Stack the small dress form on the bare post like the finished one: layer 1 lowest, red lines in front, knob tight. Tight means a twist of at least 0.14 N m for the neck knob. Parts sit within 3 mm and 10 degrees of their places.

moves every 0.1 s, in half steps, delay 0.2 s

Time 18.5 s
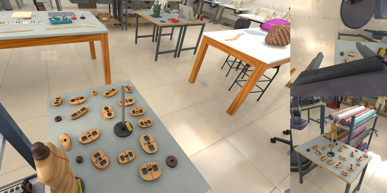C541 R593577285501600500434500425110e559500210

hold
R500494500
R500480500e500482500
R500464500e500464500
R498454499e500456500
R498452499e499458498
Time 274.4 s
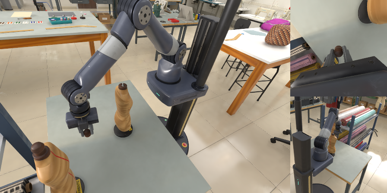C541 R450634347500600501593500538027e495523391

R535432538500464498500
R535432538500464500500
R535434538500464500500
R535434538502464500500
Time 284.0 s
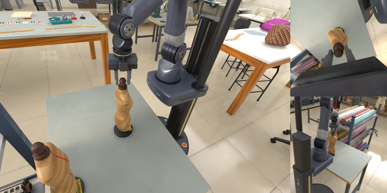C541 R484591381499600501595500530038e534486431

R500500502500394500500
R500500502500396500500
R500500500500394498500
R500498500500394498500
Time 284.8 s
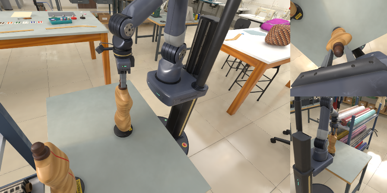C541 R484591381499600501468499595038e534486430

hold
hold
R500500502500516500462
R500500502500536500500
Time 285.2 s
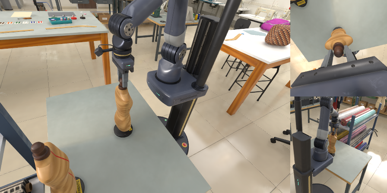C541 R484591381499600501452499588038e534486430

R500500502500564500500
R500500502500590500500
R500500502500604500500
R500500502500606500500
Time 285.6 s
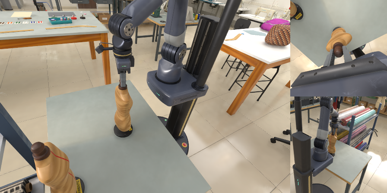C541 R484591381500600501486499599027e534486430

R500500502500606502500
R500500502500604502500
R500500502500606500500
R500500502500606500500
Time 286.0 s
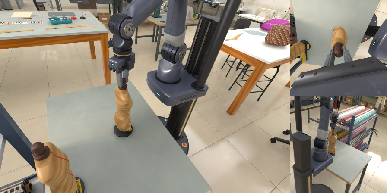C541 R484591381499600501561500579027e534486431

R500500502500604500500
R500500502500606500500
R500500502500606500500
R500500502500606500500
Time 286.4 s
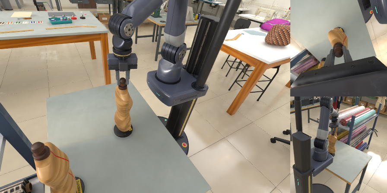C541 R484591381499600501599500512027e534486430

R500500502500606500500
R500500502500606500500
R500500502500606502500
R500500502500606502500
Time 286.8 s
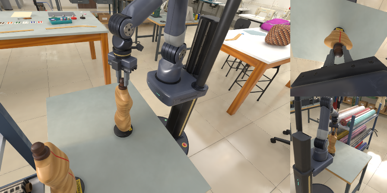C541 R484591381500600501578501437027e534486430

R500500502500606500500
R500500502500606500500
R500500502500606500500
R500500502500606500500
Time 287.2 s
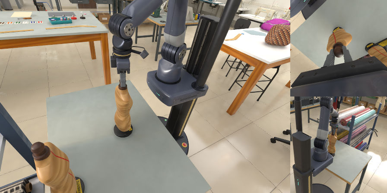C541 R484591381499600500499500400027e534486431

R500500502502604500500
R500500502500604500500
R500500502500606500500
R500500502500606500500
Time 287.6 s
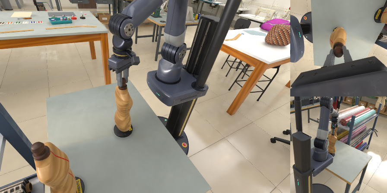C541 R484591381499600500435500424027e534486431

R500500502500606500500
R500500502500606500500
R500500502500606500500
R500500502500598500500
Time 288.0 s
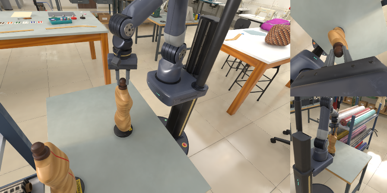C541 R484591381499600500400499493027e534486431

R500500502500562500500
hold
hold
hold
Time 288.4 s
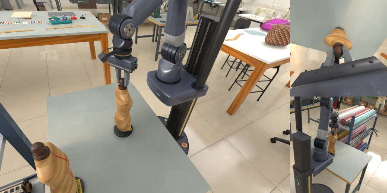C541 R484591381499600501412499548027e534486431

R500500502500484500511
R500500502500464500500
R500500502500436500500
R500498502500410500500
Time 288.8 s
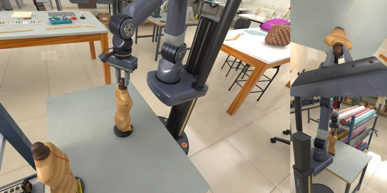C541 R484591381499600501409499541033e534486431

R500498502500396500500
R500498500500394500500
R500500500500394500500
R500500502500394498500
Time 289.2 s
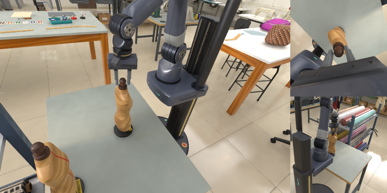C541 R484591381499600501403499475038e534486431

R500500502500394498500
R500500502500394500500
R500500502500394500500
R500498502500394500500
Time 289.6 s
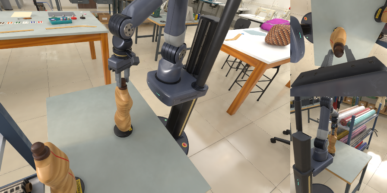C541 R484591381500600501450500413038e534486430

R500498502500396500500
R500500502500396500500
R500500500500394500500
R500500500500394500500
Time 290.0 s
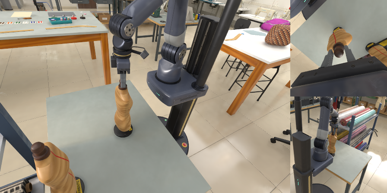C541 R484591381499600501527501404038e534486431

R500498502500394500500
R500498502500394498500
R500500502500394498500
R498500502500396500500
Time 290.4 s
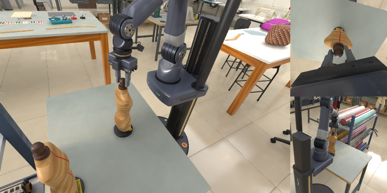C541 R484591381499600501588501453038e534486431

R500500502500396500500
R500498502500394500500
R500498502500394500500
R500500502500394500500
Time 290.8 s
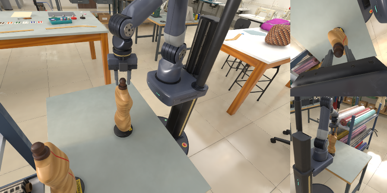C541 R484591381500600501595500530038e534486430

R500500500500394500500
R500500500498396500500
R500498502498396500500
R501498504500394500500
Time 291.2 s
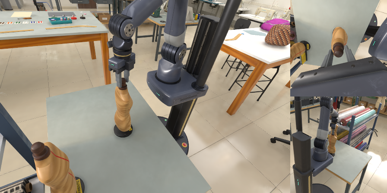C541 R484591381499600501545499589038e534486430

R500500502500394500500
R500500500500402500500
R500500502500440500500
R500498502500478500500
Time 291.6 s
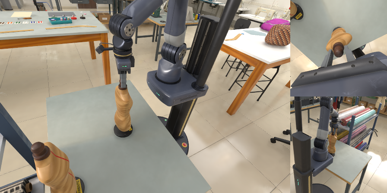C541 R484591381499600501468499595038e534486431

hold
hold
R500500502500518500462
R500500502500538500500
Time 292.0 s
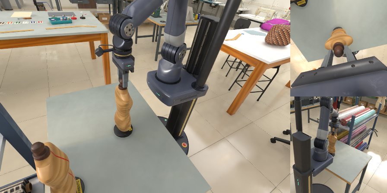C541 R484591381499600501451499587038e534486431

R500500502500566500500
R500500502500590500500
R500500502500602500500
R500500502500604500500
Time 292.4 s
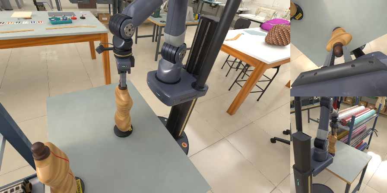C541 R484591381499600501487499599028e534486430

R500500502500606500500
R500500502500608500500
R500500502500606500500
R500500502500600500500
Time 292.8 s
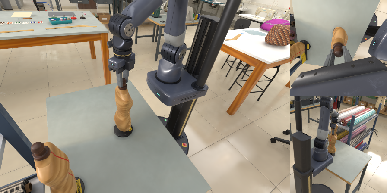C541 R484591381499600501561500579027e534486430

R500500502500574500500
R500500502500548500500
R500500502500538500500
R500500502500536500500
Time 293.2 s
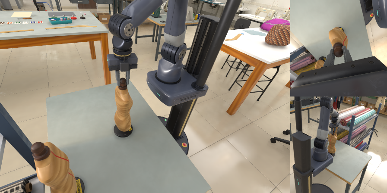C541 R484591381500600500597500523027e534486430

R501500504500534500500
R501500504500540500500
R501500504500564500500
R501500504500590500500
